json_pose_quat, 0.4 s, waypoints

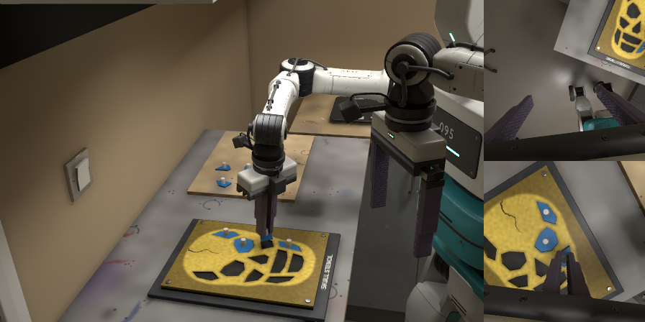R 490 -137 62, 5 -11 -99, -92 -38 0, 10. L 374 234 289, 0 0 -100, 0 -100 0, 128. Base. Camera 754 873 779, -19 -87 -46, -97 24 -6
{"right": {"position": [0.490, -0.137, 0.062], "rotation": [0.033, 0.829, -0.556, 0.051], "gripper": 0.010}, "left": {"position": [0.374, 0.234, 0.289], "rotation": [0.000, 1.000, 0.001, 0.000], "gripper": 0.128}, "base": [0.000, 0.000, 0.000]}

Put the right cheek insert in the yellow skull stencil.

{"right": {"position": [0.490, -0.135, 0.048], "rotation": [0.035, 0.827, -0.559, 0.050], "gripper": 0.000}}
